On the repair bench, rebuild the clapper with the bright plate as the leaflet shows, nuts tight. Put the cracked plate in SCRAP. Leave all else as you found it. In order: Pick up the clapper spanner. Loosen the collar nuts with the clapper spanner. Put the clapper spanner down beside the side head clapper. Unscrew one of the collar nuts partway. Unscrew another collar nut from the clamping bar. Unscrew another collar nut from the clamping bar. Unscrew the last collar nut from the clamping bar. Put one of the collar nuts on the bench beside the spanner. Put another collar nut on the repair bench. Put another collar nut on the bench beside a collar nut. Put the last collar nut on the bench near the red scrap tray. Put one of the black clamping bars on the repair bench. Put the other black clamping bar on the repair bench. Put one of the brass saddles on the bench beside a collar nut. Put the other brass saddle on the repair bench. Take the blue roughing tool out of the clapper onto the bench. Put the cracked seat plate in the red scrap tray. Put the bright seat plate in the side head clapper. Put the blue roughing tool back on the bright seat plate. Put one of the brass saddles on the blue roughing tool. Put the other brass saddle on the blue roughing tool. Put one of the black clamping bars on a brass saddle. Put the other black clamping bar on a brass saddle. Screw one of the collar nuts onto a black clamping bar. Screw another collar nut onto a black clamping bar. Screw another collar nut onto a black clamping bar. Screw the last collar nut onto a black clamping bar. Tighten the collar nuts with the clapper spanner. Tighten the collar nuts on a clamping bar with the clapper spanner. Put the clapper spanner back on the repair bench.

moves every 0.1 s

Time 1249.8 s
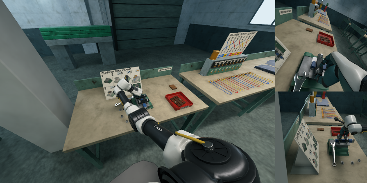C540 R501644400498597525600500507017t514524624i515569625m506544568r490542560l479540555e504602311

R500495498m500500506
R500489498m500500502r500499505l500500502
R498483497499497500500m500500502r500500502
R496480496496493501500m500500502r500500502l500500502
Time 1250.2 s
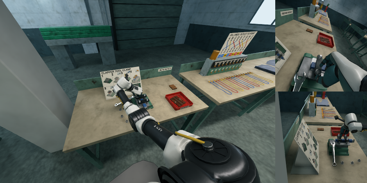C540 R500640400497597524600500510017t515524624i515569625m506544572r490540565l478539558e504602311

R492484493492486502500
R488488492489480503500m500500502
R485492490488476503500l501500501
R484491489488474503500
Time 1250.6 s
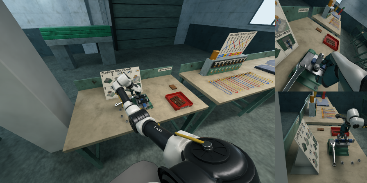C540 R495636396489599508593507535017t515524624i515569625m506543574r490540566l479539559e504604310

R484490487488473503500
R484487487488471503500
R484485486490470503500
R485483486491470503500
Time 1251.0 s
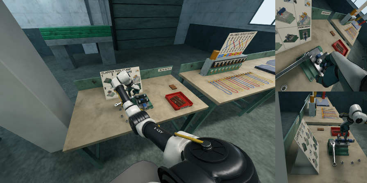C540 R489632391487598488572518567017t515524624i515569625m506543574r490540566l479539559e505605309

R486482485492471503500
R486481486493471503500
R486482486494470502500
R486484486495470502500
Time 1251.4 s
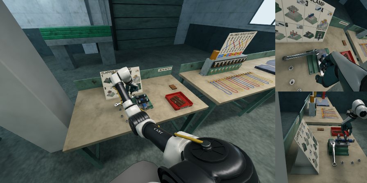C540 R484625385492596474540527588017t515524624i515569625m506543574r490540566l479539559e504606308

R487489486497470502500
R488494485498470503500
R489497485499470502500
R489498486500470502500
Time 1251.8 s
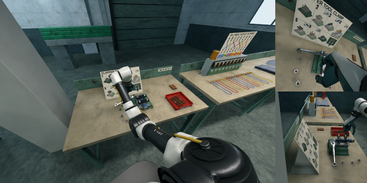C540 R480624380501595470502530595017t515524624i515569625m506543574r490540566l479539559e505608306

R489501487501470502500
R489504487502470502500
R489510487503471502500
R489517487504471502500
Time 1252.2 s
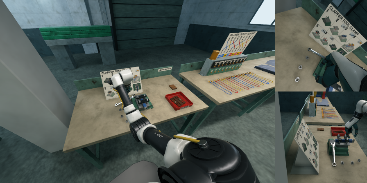C540 R476626376509596474467527591017t515524624i515569625m506543574r490540566l479539559e506612303

R490523488506471502500
R490527488507470502500
R489530488509471503500
R489532488510471503500
